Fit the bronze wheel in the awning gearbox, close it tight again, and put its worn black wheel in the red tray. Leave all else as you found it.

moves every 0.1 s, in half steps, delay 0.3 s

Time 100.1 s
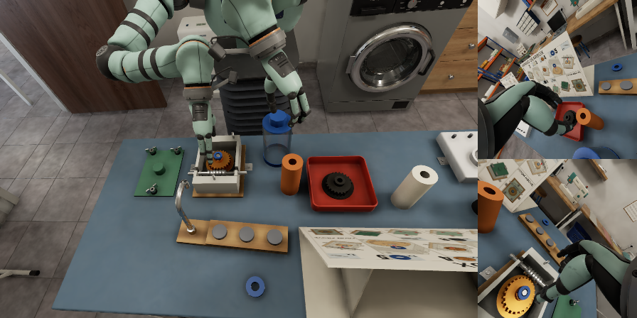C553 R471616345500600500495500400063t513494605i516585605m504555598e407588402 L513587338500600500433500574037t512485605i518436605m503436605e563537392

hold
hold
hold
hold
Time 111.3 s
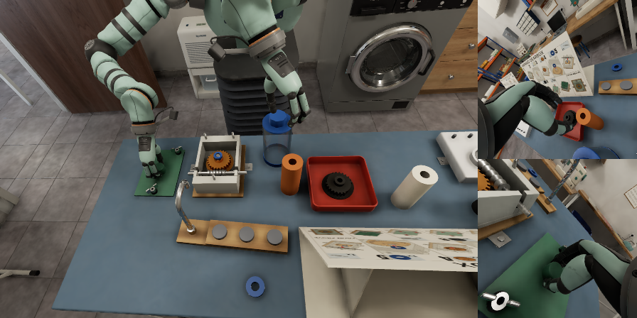C553 R426646351500600500493500400025t512518604i519555606m504555605e381598433 L513587338500600500433500574037t512485605i518436605m503436605e563537392

R503484503
R501488501
hold
hold
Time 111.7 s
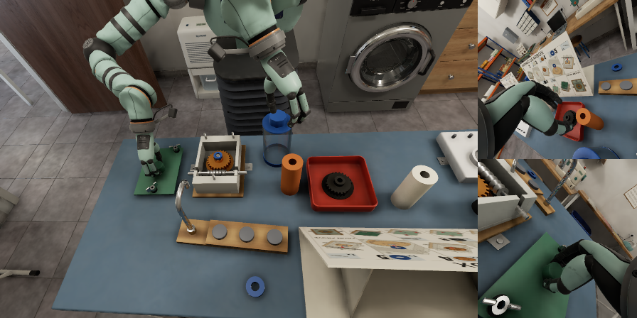C553 R426643351500600500493500400025t512517604i519555606m504555605e380596433 L513587338500600500433500574037t512485605i518436605m503436605e563537392

R503484503
R503472503499502501500
R503456503
R503440503
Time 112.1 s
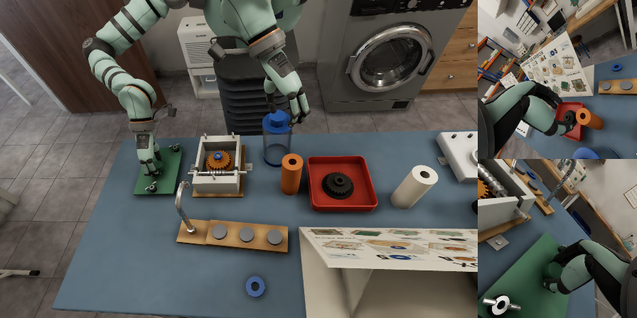C553 R426643351500600500493500400025t512517604i519555606m504555605e380596433 L513587338500600500433500574037t512485605i518436605m503436605e563537392

R501426501
R503418503t503516496
R501414501
R503416503
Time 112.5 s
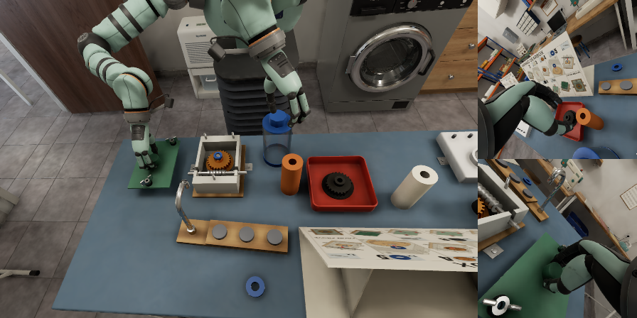C553 R426633351500600500493500400025t512517604i519555606m504555605e379592432 L513587338500600500433500574037t512485605i518436605m503436605e563537392

R511420502
R521424500
R535436499
R548450500
